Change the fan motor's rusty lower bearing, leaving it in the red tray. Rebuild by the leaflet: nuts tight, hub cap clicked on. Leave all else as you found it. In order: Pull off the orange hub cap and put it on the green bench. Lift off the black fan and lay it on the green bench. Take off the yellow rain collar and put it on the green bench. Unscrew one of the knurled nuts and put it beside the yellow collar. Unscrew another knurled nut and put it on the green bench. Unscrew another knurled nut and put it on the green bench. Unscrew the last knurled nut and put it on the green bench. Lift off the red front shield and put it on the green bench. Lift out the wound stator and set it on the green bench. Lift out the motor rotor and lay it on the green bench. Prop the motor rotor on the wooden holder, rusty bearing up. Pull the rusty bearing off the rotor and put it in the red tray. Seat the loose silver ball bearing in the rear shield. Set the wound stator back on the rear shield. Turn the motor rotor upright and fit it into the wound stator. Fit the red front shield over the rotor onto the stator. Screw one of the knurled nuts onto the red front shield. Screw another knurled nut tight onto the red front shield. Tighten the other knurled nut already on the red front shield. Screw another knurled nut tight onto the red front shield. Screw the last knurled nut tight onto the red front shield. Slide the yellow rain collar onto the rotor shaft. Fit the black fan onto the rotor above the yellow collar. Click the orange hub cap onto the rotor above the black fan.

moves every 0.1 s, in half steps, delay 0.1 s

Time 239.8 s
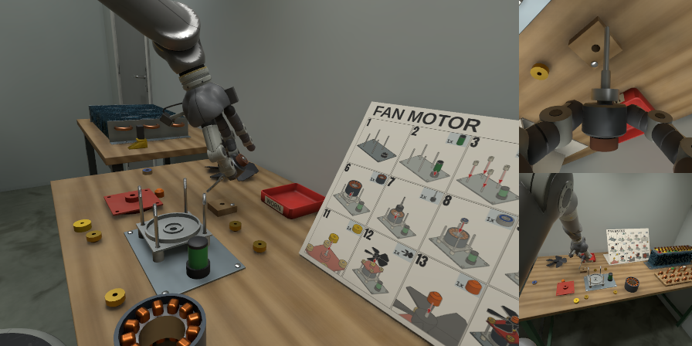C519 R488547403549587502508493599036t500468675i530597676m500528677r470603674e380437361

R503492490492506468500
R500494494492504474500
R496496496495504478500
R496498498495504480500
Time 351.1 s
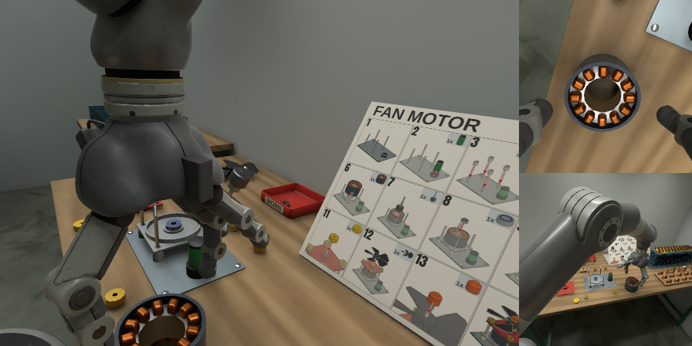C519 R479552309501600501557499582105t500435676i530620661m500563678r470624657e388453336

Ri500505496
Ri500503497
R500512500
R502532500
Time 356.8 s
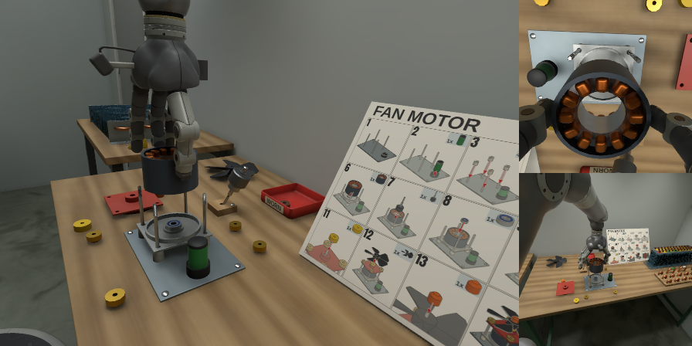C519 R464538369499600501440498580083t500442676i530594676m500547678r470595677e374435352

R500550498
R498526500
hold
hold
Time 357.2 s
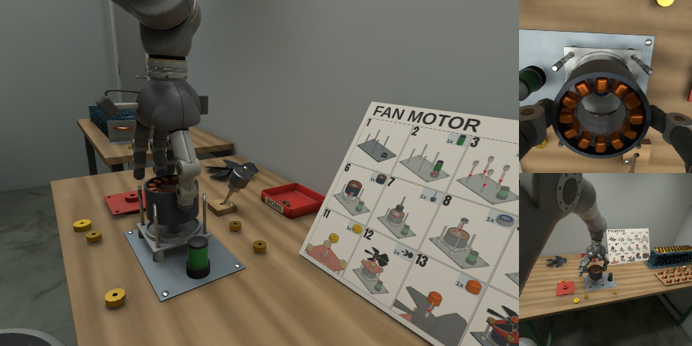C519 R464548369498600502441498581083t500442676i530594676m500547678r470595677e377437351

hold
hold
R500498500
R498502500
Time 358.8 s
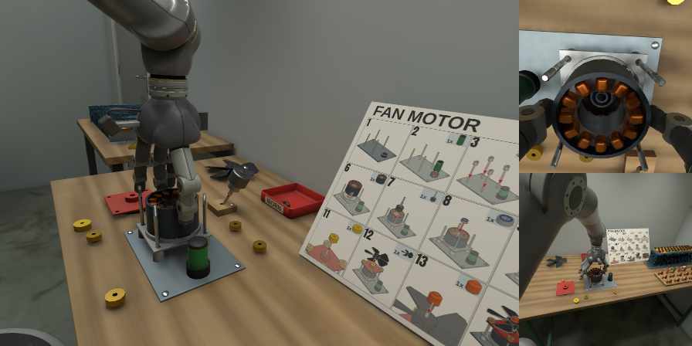C519 R464555369498600501440498580083t500442676i530594676m500547678r470595677e380439351

R498504500
R498502500
R500494500
hold
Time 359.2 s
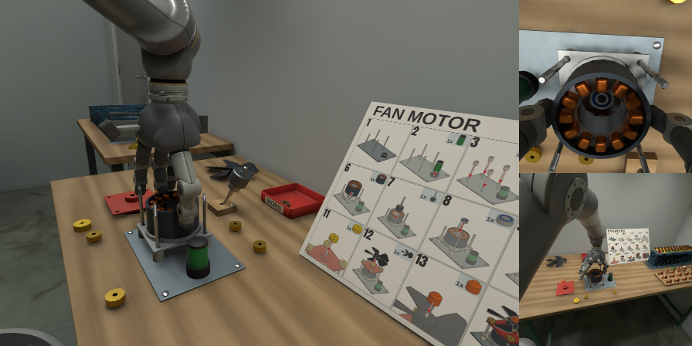C519 R464556369498600501440498580083t500442676i530594676m500547678r470595677e380439350

R500494500
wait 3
Rt500534494m500453486
R498500500t500516499m500476496
Rt500499500m500500501
Rt500498500m500501500
Rt500498500m500503500
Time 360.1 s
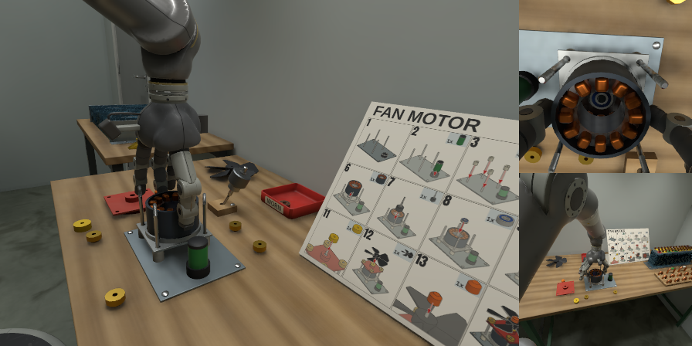C519 R464556369499600501440498580087t500440676i530594676m500549678r470595677e380439350

Rt500497501m500503500
Rt500492501i500510495m500511500r500510495
R500500500t500489500i500519489m500514500r500517491
Rt500493500i500520489m500511500r500517490
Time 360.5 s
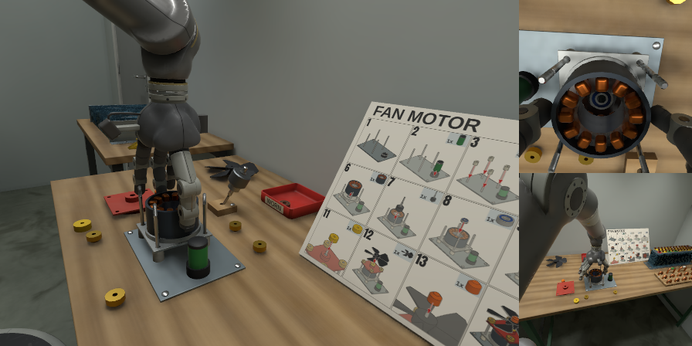C519 R464556369499600501440499580102t500433677i530602672m500559678r470603673e380439351

Rt500498499i500519487r500515490
Rt500502499i500512491m500501500r500511492
Rt500504499i500509493r500511491
Rr500508493
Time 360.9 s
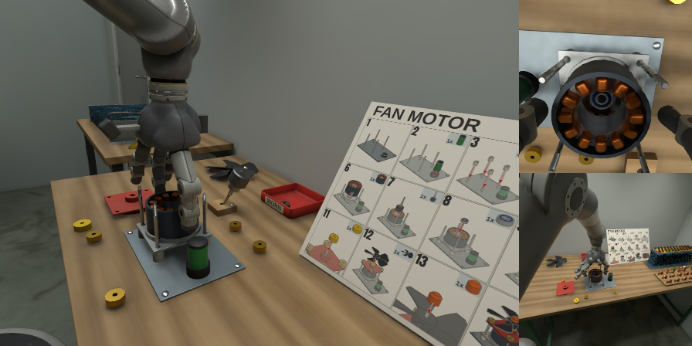C519 R464556369499600501440499580109t500432676i530622660m500564678r470620661e380439351

hold
R500490500t500501500i500501499r500505496
R500474500
R500458500r500503497
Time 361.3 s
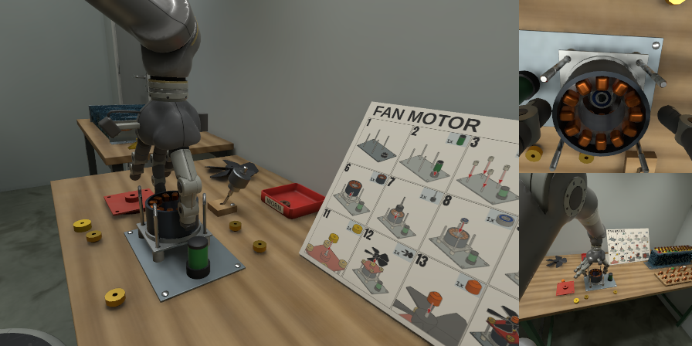C519 R464553369499600501440499580107t500434676i530624657m500564678r470624658e379438351

R500450500
R511444515505510492500t500509500m500492500
R529446538515528479500t500512500m500489500
R540458556520540469500t500511500m500489500
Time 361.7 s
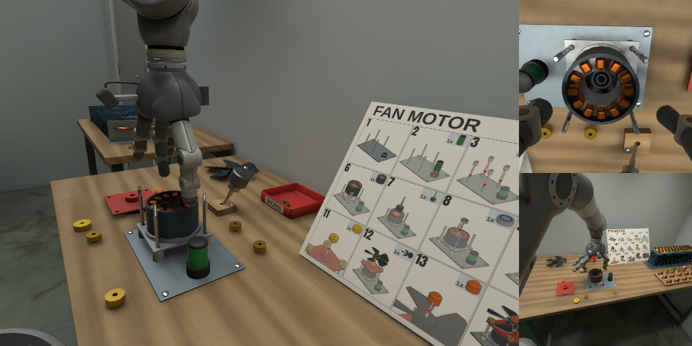C519 R469540374510599507452499588091t500441676i530625657m500556678r470625657e373434353

R544478563520544463500t500507500m500489500
R544492561515544461500t500505500m500488500
R540500556511540461500t500505500m500488500
R535502550510534463500t500506500m500495500
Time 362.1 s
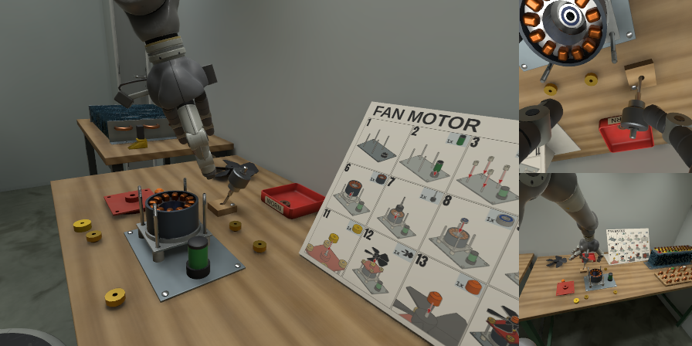C519 R479538387540591509482498598072t500447676i530625657m500543678r470625657e367429360

R527504540506526472500t500511500m500495500
R520506533503520480500t500502500m500498500
R518508527501516482500t500506499i500497502m500487497r500497502e503498540
R518508527499516482500t500502500i500499500m500498500r500500501e505500540
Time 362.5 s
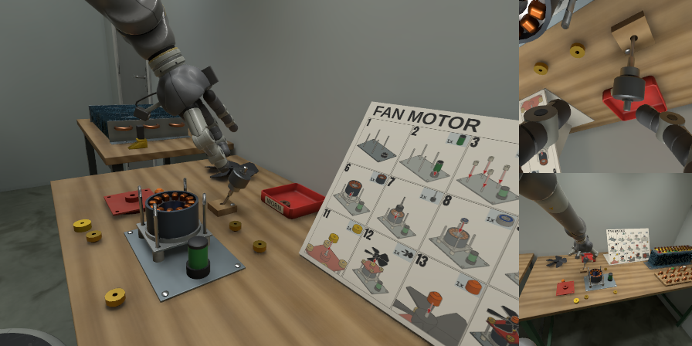C519 R484539393554584504496498600062t500453676i530624657m500539678r470624657e366428369

R518508527499516484500t500505500i500501499
R518510527501514484500t500505500m500504501r500502499
R518514525499514484500t500508499i500499501m500489498r500499501e506506562
R516520523499514486500t500503500i500500501m500501500r500501500
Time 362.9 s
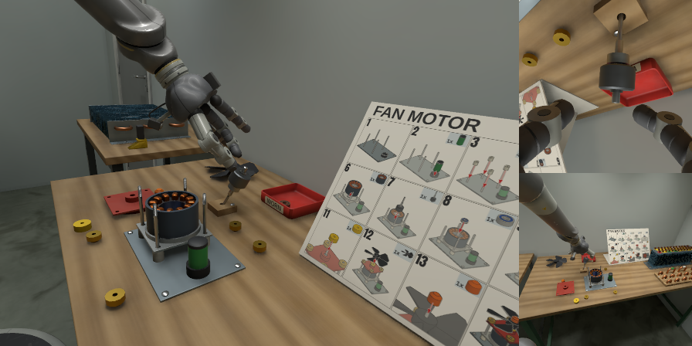C519 R488541399563577497507497600055t500458676i530625657m500536678r470625657e368428381

R513518519499510490500
R507508512498504494500r500501499
hold
Rm500501500
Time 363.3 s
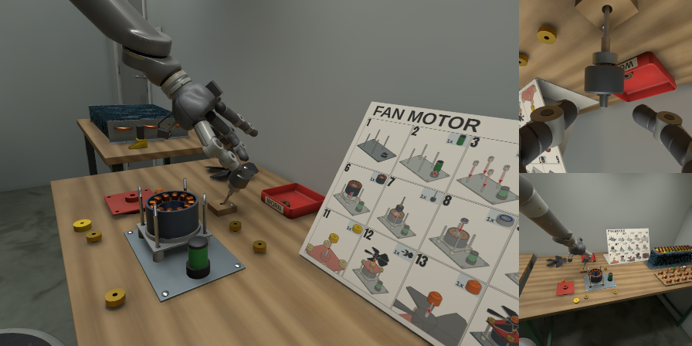C519 R490544401567574494512497599056t500460676i530625657m500538678r470623659e369430389

Rr500502498
Rr500503497
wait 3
R500522500
R502544500
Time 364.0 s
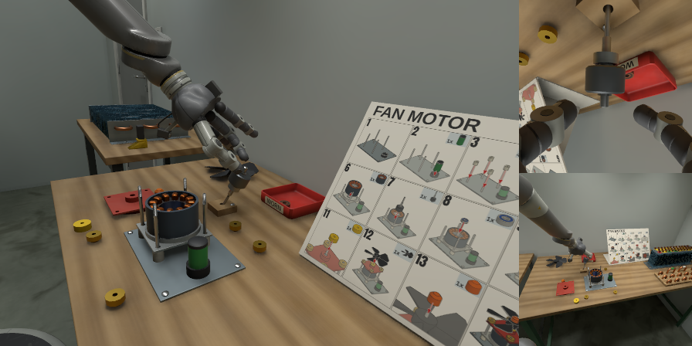C519 R490545401567574494512497599056t500460676i530625657m500538678r470622659e369431390

R504550502500500500500r500504496e521522543
R502542502e515520545
R498524500
hold
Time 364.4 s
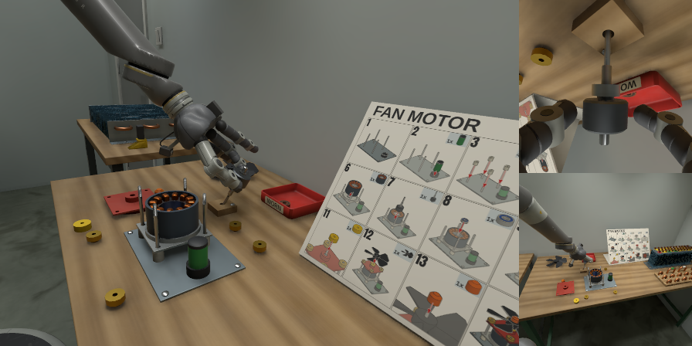C519 R490555402567574494512497599056t500460676i530625657m500538678r470622659e373435399

hold
hold
Rt500505500m500495500r500503498
R500500500
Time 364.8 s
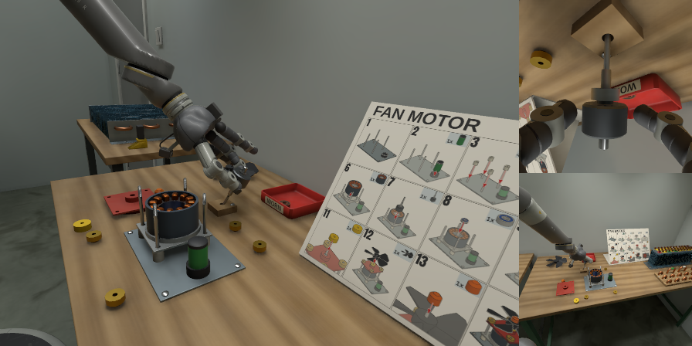C519 R490554401567574494512497599052t500461676i530625657m500537678r470623658e373435399

Rm500495500
Rt500505500m500495500
Rt500505500m500495500
Rt500505500m500495500
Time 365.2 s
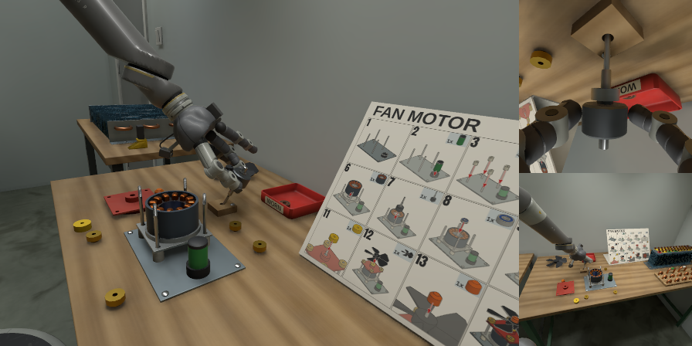C519 R490554401567574494512497599042t500466676i530625657m500531678r470625657e373435399

Rt500499500m500495500
Rt500507498i500499501m500489497r500499501
Rt500521493i500494505m500468487r500494505
Rt500535485i500493506m500452474r500493506
Rt500538483i500493506m500448470r500492506
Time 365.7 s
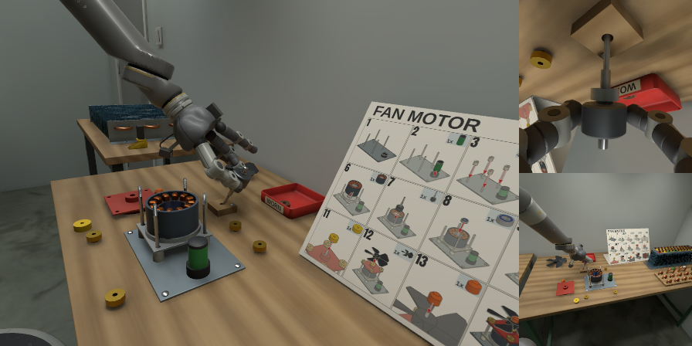C519 R490555401567574494512497599036t500468675i530620661m500528677r470620660e373435399

Rt500538483i500492506m500448470r500492506
Ri500492506r500492506
Ri500492506r500492505
Ri500492505r500492505
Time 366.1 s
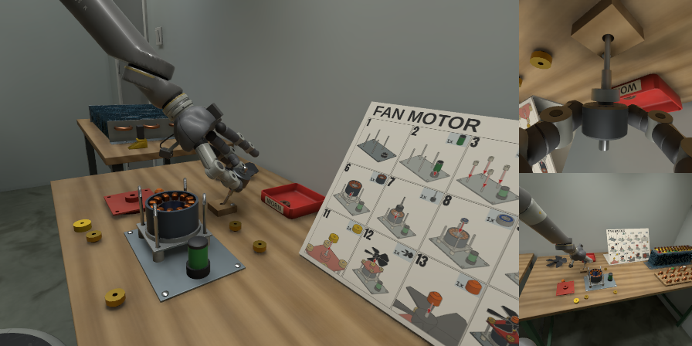C519 R490555401567574494512498599036t500469675i530612667m500528677r470611667e373435399

Ri500492505r500492505
Ri500495503r500492505
Ri500494503r500492505
Rr500492504
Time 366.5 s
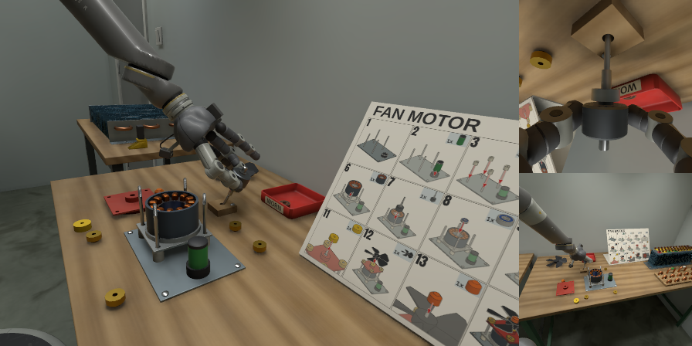C519 R490555401567574494512498599036t500469675i530605672m500528677r470603672e373435399

hold
Ri500496502r500496502
Ri500496502r500497501
R500496500
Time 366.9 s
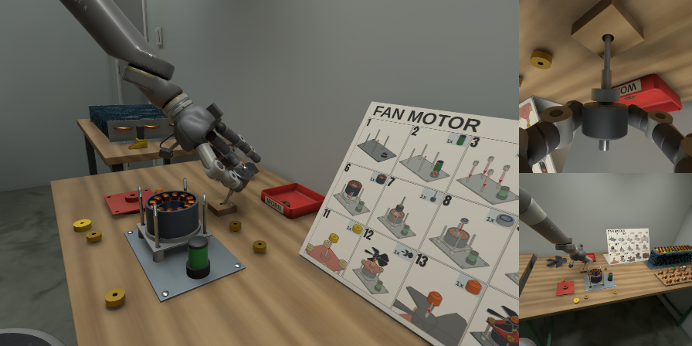C519 R490555401567574494512498599036t500469675i530598675m500528677r470595676e373435399

R504488500
R508478499i500498501
R510476497
R506476500502504502500
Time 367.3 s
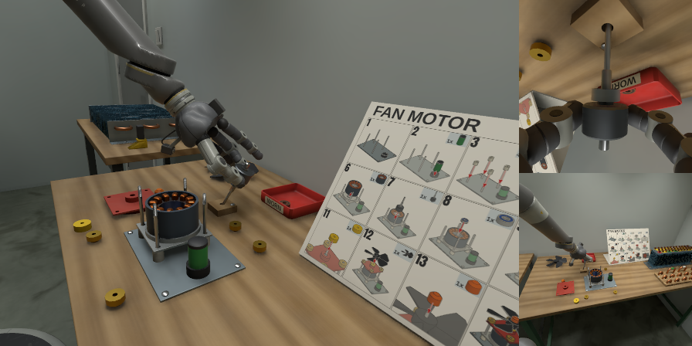C519 R492551401567574494512498599036t500469675i530596676m500528677r470594676e373434394

R485480515503518508500
R460486529505536516500
R444498540507550522500
R441506542512558525500
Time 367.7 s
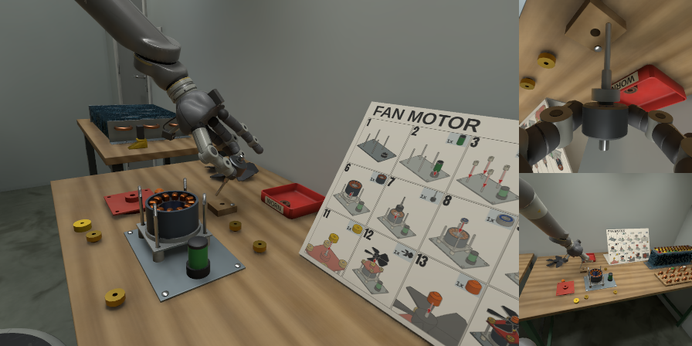C519 R483549407552583479542496591036t500469675i530596676m500528677r470594676e372433392

R441512542516562527500
R440514540518562525500
R444520538517556521500
R452524531515546515500
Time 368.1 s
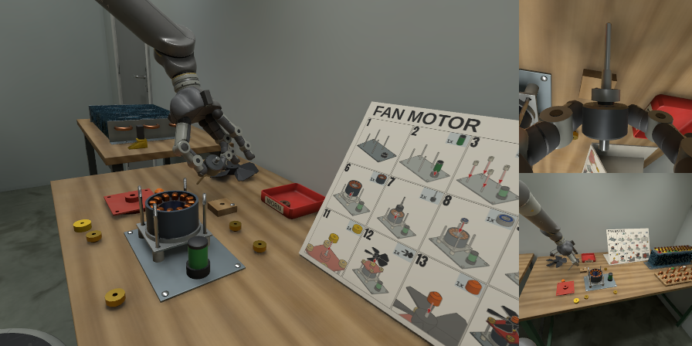C519 R471553415529592474574496567036t500469675i530596676m500528677r470594676e376436396

R471530518511528509500
R490532505502508502500
R502530494485500489500
R501526492470498476500
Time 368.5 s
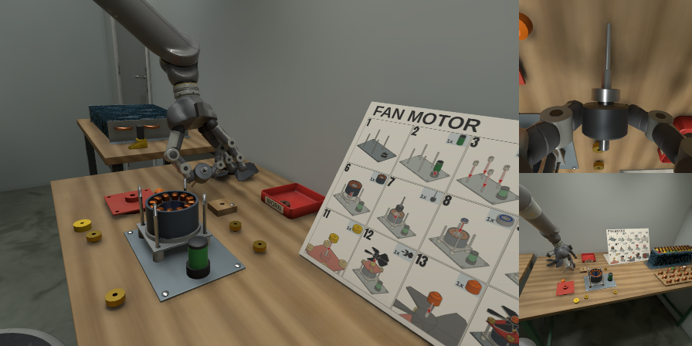C519 R468560416528591468582496558035t500469675i530596676m500528677r470594676e378439400

R502524498464498470500
R502528496462498470500
R504530496462496470500
R502522498464494470500
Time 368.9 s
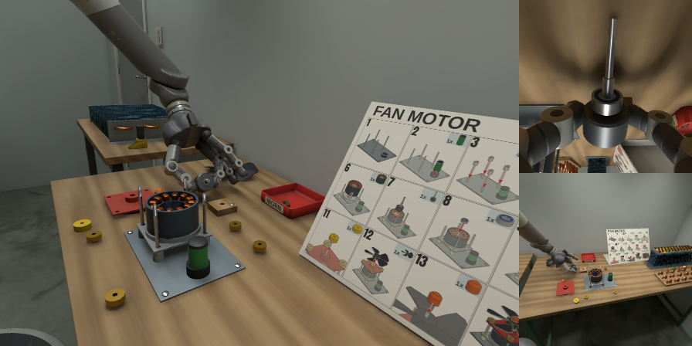C519 R469566414544574449580495560034t500470674i530596676m500528677r470594676e376445418

R500490500477496481500
R500460502491498493500
R500464498
hold
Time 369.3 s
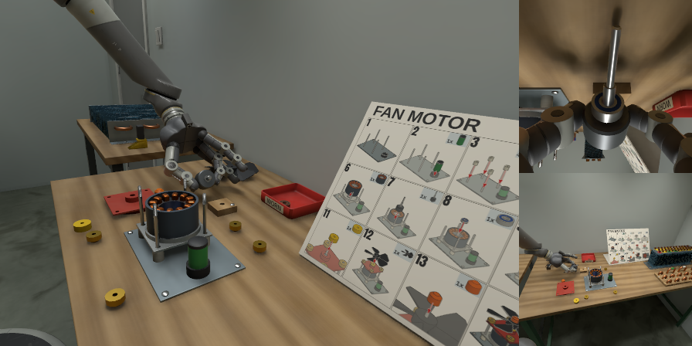C519 R469561414551565443578494562034t500470674i530596676m500528677r470594676e372446423

R500498502
hold
hold
hold
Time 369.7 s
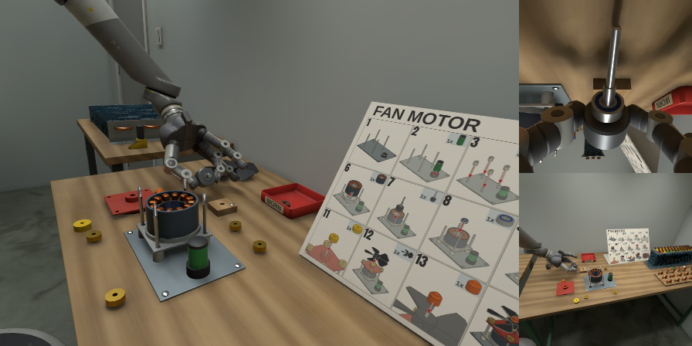C519 R469561414551564442578494562034t500470674i530596676m500528677r470594676e372446423

R500498500
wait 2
R496510502521502515500
R492522505542502529500t500535485i500499500m500447470
R494522502550502533500
R494520506550502533500
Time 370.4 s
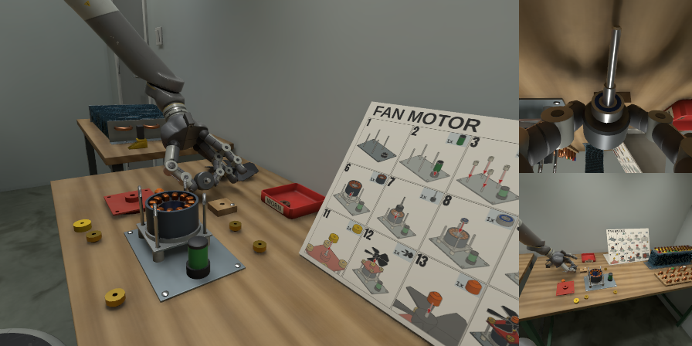C519 R468566415537584460580493559034t500470674i530595676m500528677r470594676e376442410

R497518508538502524500e524492438
R500516504519502511500e513502479
R498512504
R498504502502500500500
